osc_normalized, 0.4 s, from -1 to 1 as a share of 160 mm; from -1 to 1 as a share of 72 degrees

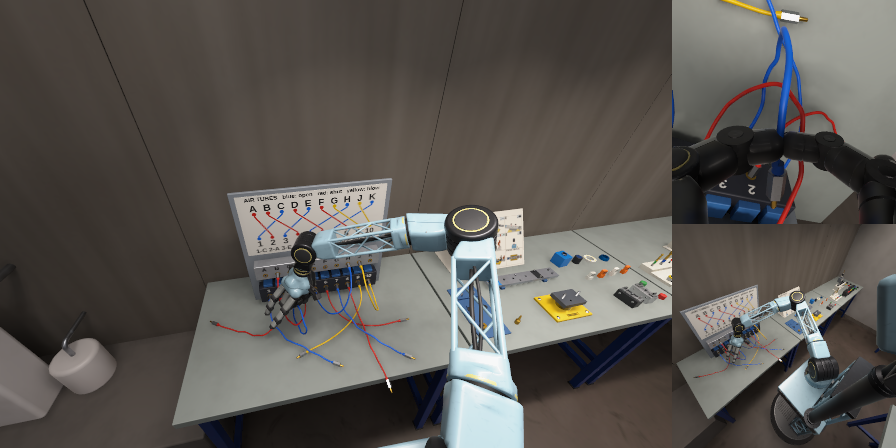R 661 245 190, -1 21 -98, -52 83 19, 0, tips 0 -11 157, 30 108 170, 0 7 159, -30 94 176. Base. Head -9 36. Camera 27 190 1003, 80 -12 -58, -15 -99 0

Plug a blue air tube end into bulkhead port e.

[0.376, -0.431, 0.068, 0.049, 0.000, -0.303, 1.00, 0.000, 0.000, 0.000, 0.000, 0.000, 0.000, 0.000, 0.000, 0.000, 0.000, 0.000, 0.000, 0.000, 0.000, 0.001, 0.000, 0.000]
